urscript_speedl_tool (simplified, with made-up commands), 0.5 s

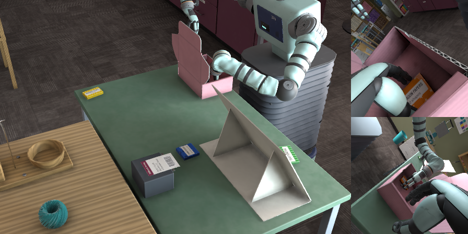R 74 947 1969, -15 98 -15, 46 -7 -89, 45, tips 13 11 104, 18 68 105, 4 68 106. L 160 1086 1723, 0 100 0, 45 0 -89, 65, tips 13 -1 104, 18 -77 105, 3 -80 105. Base. Camera 1901, 0 59 81, 100 0 0

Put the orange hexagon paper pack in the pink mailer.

right: speedl(in_tool([0.000, 0.000, 0.000, 0.00, 0.00, 0.00]), a=5)
right: rq_move(112)
right: set_thumb([0.000, 0.000, 0.000])
right: set_index([0.000, 0.000, 0.000])
right: set_middle([0.000, 0.000, 0.000])
left: speedl(in_tool([-0.002, 0.003, -0.048, 0.00, 0.00, 0.00]), a=5)
left: rq_move(54)
left: set_thumb([0.000, 0.000, 0.000])
left: set_index([0.000, 0.000, 0.000])
left: set_middle([0.001, 0.007, 0.001])
set_base([0.000, 0.000, 0.000])
